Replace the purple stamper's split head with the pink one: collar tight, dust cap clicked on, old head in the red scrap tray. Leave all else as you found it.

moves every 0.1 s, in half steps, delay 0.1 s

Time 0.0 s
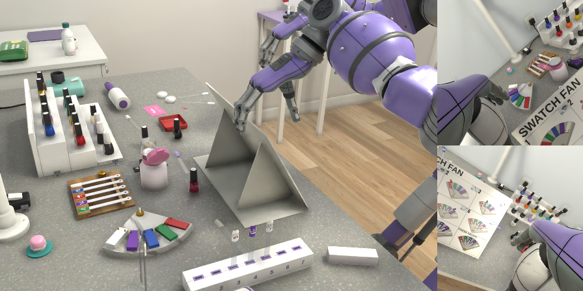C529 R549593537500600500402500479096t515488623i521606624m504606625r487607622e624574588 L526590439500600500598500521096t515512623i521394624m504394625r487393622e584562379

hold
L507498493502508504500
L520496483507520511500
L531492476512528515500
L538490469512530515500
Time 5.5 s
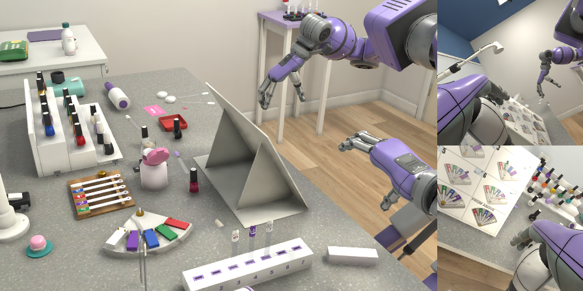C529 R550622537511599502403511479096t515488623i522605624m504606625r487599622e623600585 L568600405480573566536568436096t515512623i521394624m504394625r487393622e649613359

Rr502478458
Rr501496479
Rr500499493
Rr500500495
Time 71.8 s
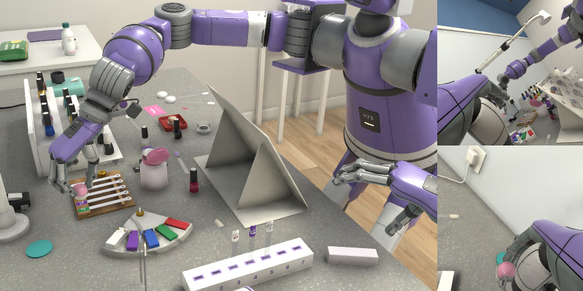C529 R432620426500600500423500436019t515530624i524564625m507565625r490543556e475561512 L561601387450573548563568463096t515512623i521394624m504394625r487393622e654613387

B469474490
B464470489
R500498502 B461467488
B459467488
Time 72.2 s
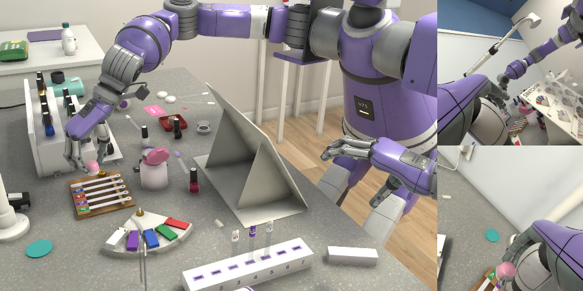C529 R433620450500600500421500439019t514530624i524564625m507565625r490543555e478561533 L560600407452573549562568461096t515512623i521394624m504394625r487393622e654613403

B458466487
B460467487
B462468488
B466472490
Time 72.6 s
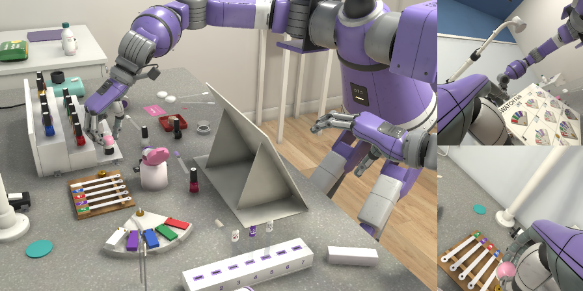C529 R435620480500600500419500442019t514530624i524564625m507565625r490543555e483561560 L561600432454573551560568458096t515512623i521394624m504394625r487393622e654613423

B471476491
B477480493
B484487495
B491493497
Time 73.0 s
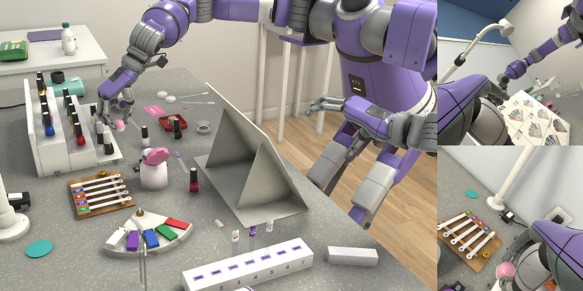C529 R438620500500600500417500444019t514530624i524564625m507565625r490543555e488561580 L562600448455573552559568457096t515512623i521394624m504394625r487393622e655613439

hold
hold
hold
hold
